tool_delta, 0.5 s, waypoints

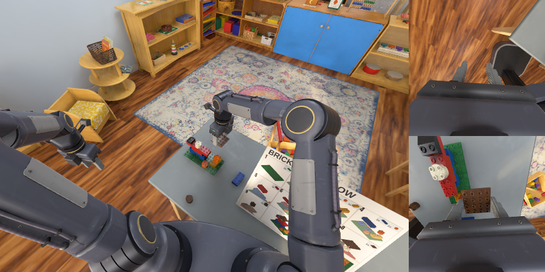R 75 640 494, 0 100 0, 66 0 75, 63. L -415 581 321, 0 100 0, 98 0 -19, 45. Base. Camera 768, 0 78 62, 100 0 0

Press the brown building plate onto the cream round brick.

R565427488501500492486 L500500500501500501500 B500500501
